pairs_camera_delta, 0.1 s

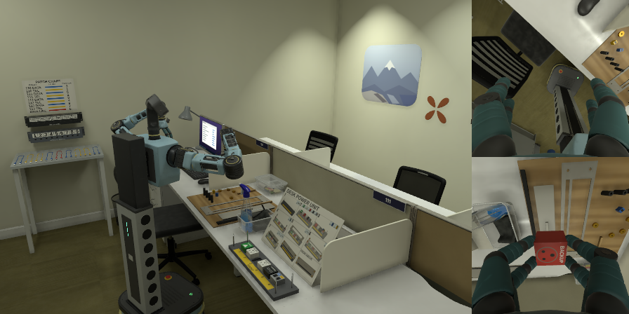R -17 81 2006, 14 93 34, -38 -26 89, 38, tips 18 -27 130, 19 27 131, -19 28 131, -19 -26 130. L -488 -116 2342, 2 96 29, 91 11 -41, 112, tips 19 66 131, 19 -66 131, -19 -66 131, -19 66 131. Base. Camera 1672, -2 -96 -28

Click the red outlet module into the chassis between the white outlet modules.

R: position x=+59 y=-23 z=-66 rotation rx=-0.5 ry=+11.1 rz=+3.0 grip=-15 thumb thumb_x=+0 thumb_y=+26 thumb_z=-10 index index_x=+0 index_y=-43 index_z=-22 middle middle_x=+0 middle_y=-43 middle_z=-23 ring ring_x=+0 ring_y=+41 ring_z=-22 | L: position x=+0 y=+0 z=+0 | base forward=+0 left=+0 turn_left=+0.0
